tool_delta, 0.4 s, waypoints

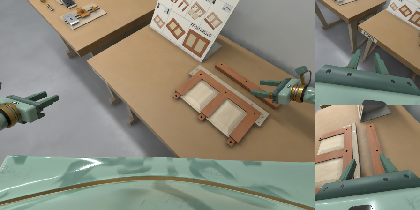R 446 543 374, -54 61 59, 74 1 67, 69. L -393 461 278, 23 58 78, 96 0 -29, 40. Base. Camera 1469, 0 88 47, 100 0 0

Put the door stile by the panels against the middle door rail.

R497535506499499500500 L500500500500500500500 B500500500
